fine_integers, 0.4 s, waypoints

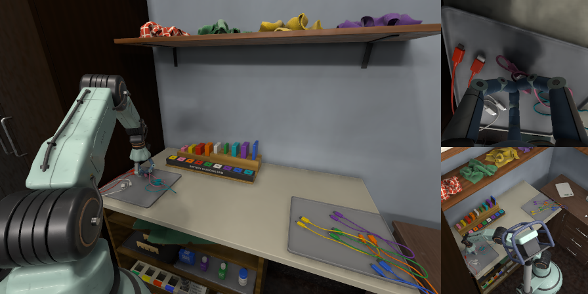R 516 333 23, -1 0 -100, -24 -97 0, 1, tips 0 -3 132, 11 5 132, -10 5 132. Base. Camera -144 -360 551, 85 35 -40, 38 -93 0
51618,33269,2319,31166,-3859,-124,134,0,-271,13156,1053,547,13192,-1013,531,13247,0,0,0

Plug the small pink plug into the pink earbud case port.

51618,33269,1919,31186,-3802,56,0,0,74,12953,590,349,12889,-450,287,12885,3,-14,0
